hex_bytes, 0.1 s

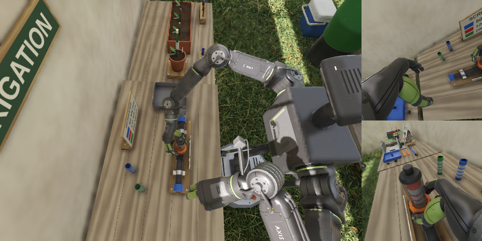R 5 883 279, 54 71 -46, -65 0 -76, 52, tips 15 12 124, 24 78 126, 6 80 125, -10 40 60, -21 40 54. L 85 620 58, 0 100 0, 98 0 18, 75, tips 15 -2 124, 24 -92 126, 6 -92 126, -10 -40 66, -21 -39 59. Base. Camera 983, 1 90 44, 100 -1 0

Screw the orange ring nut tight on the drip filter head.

7EF7FC8026D77FB9229E080080080080080080080080080080180D7ED8028067EE800800800800800800373800800800800800800800800800800800800800800800800800800
